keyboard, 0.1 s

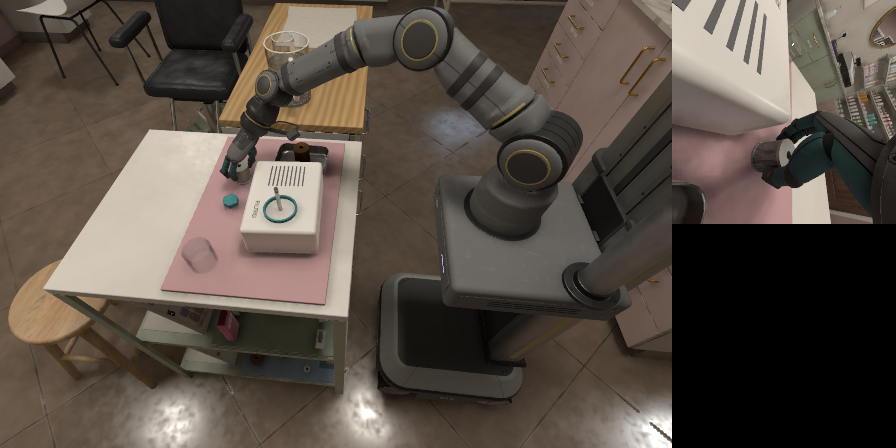R -235 577 593, -23 95 20, -66 0 -75, 37, tips 13 14 104, 20 64 105, 5 65 106. Base. Camera 619, -1 80 60, 100 1 0

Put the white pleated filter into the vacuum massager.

> x6 thumb 0 5 0 index 0 -2 0 middle 0 -2 0
